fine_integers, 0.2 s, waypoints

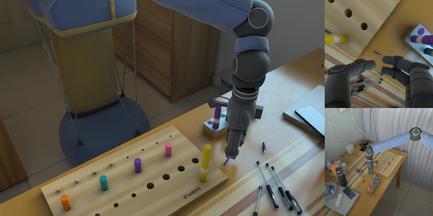R 978 23 59, 0 0 -100, -61 79 0, 14, tips 0 -19 158, 15 17 160, -15 17 160. Base. Camera 1369 -461 686, -65 42 -64, 54 84 0
97770,2282,5933,10196,-29712,3,1376,0,-1918,15842,1517,1698,15996,-1517,1718,15998,0,0,0

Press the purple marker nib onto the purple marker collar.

97695,2325,5521,12371,-28871,-15,1405,0,-1935,15903,1517,1728,16012,-1517,1748,16043,-1,-2,3
